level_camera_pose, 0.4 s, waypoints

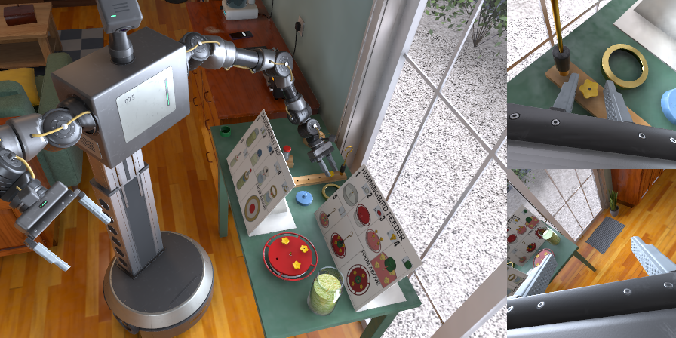R -301 733 469, 73 60 -33, -47 9 -88, 110. L 409 1280 1206, 52 64 -56, -73 -1 -68, 38. Camera 1324, 4 73 68, 100 -6 0
R425683367573560467453509412110 L602820552552564444427499432038

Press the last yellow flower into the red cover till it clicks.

L602822552552564444427499431038
